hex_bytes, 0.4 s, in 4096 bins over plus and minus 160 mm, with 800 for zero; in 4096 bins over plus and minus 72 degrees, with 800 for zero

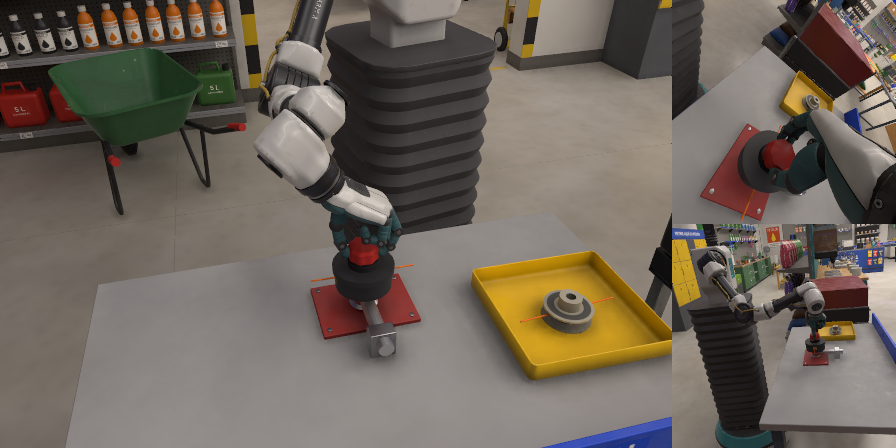R 25 515 688, 0 100 0, 98 0 20, 39, tips 15 19 124, 24 74 125, 7 73 125, -10 40 65, -22 39 58. Base. Camera 638, -2 56 83, 100 3 0

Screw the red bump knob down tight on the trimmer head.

8097FC8007FE7FECE7C2580C86D7E17F87B07F17FD7B27E68017FF7DF8038087E1800800800
